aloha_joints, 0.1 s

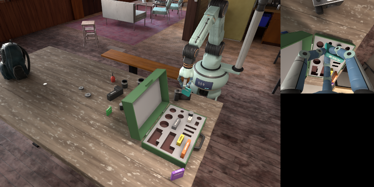R joints 8 17 104 1 51 -84, 455 -63 224, 0 0 -100, 25 97 0, 11, tips 0 -12 145, 12 7 146, -12 7 146. Torso joints 275. Base. Camera 1474 195 921, -69 -40 -60, -51 86 1
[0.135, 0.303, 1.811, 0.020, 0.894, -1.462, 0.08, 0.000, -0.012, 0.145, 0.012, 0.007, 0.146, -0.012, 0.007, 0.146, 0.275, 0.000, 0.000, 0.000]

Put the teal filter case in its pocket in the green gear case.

[0.064, 0.427, 1.638, 0.010, 0.936, -1.444, 0.00, 0.000, -0.006, 0.142, -0.003, 0.002, 0.138, 0.003, 0.001, 0.138, 0.275, 0.000, 0.000, 0.000]
